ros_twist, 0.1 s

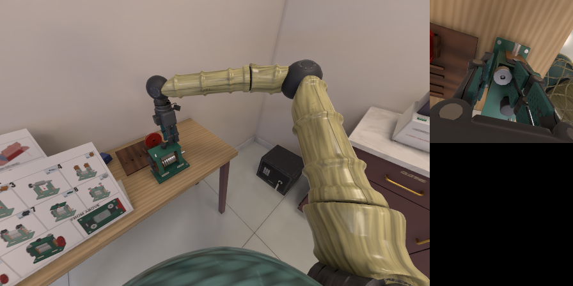R 696 62 941, -1 0 -100, -88 -48 1, 35. Camera 133 -19 1359, 74 -17 -65, -23 -97 0

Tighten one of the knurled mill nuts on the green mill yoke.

twist: {linear: {x: -0.001, y: -0.001, z: 0.000}, angular: {x: 0.00, y: 0.00, z: 0.00}}
gripper: {position: 0.035}
